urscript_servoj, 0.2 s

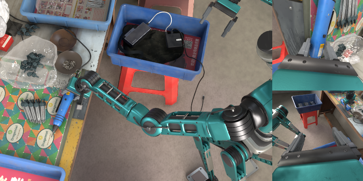R joints 58 32 -47 92 111 -84 105, 437 -31 232, -27 79 -55, 84 47 26, 94. L joints 46 35 -9 45 18 -64 -66, 600 573 29, 39 35 -85, 66 54 52, 47. Torso joints 122. Camera -99 751 1486, 34 -26 -90, -57 -82 2
servoj([1.0180, 0.5569, -0.8228, 1.6069, 1.9405, -1.4576, 1.8340]) # right
rq_move(0) # right
servoj([0.8019, 0.6141, -0.1648, 0.7813, 0.3083, -1.1213, -1.1484]) # left
rq_move(129) # left
set_torso([0.122])

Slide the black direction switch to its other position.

servoj([1.0168, 0.5594, -0.8215, 1.6105, 1.9414, -1.4571, 1.8342]) # right
servoj([0.7818, 0.6280, -0.1579, 0.8596, 0.3122, -1.1787, -1.1321]) # left
rq_move(155) # left
